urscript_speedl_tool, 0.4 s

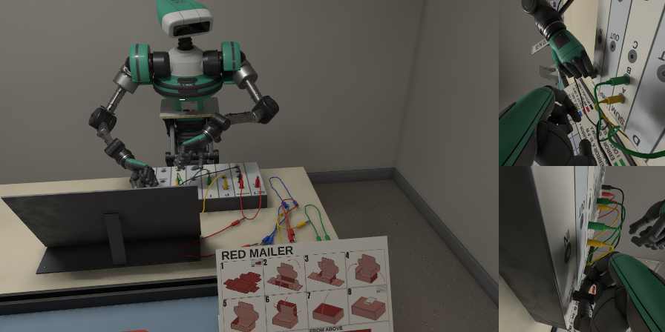R -383 852 1360, 15 57 -81, 99 -8 13, 1, tips 14 35 105, 18 58 108, 6 45 63, -10 43 56, -22 42 50. L -219 772 1381, -4 65 -76, 100 0 -5, 15, tips 17 -26 107, 17 -68 108, 6 -44 74, -10 -40 66, -22 -39 59. Base. Camera 924, 0 48 88, 100 0 0

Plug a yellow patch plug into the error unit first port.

speedl(in_tool([0.004, 0.000, 0.003, 0.00, 0.00, 0.00]), a=5) # right
rq_move(255) # right
set_thumb([0.000, 0.000, 0.000]) # right
set_index([0.000, 0.000, 0.000]) # right
set_middle([0.000, 0.000, 0.000]) # right
set_ring([0.000, 0.000, 0.000]) # right
set_little([0.000, 0.000, 0.000]) # right
speedl(in_tool([0.000, 0.000, 0.000, 0.00, 0.00, 0.00]), a=5) # left
rq_move(215) # left
set_thumb([0.000, 0.000, 0.000]) # left
set_index([0.000, 0.000, 0.000]) # left
set_middle([0.000, 0.000, 0.000]) # left
set_ring([0.000, 0.000, 0.000]) # left
set_little([0.000, 0.000, 0.000]) # left
set_base([0.000, 0.000, 0.000])
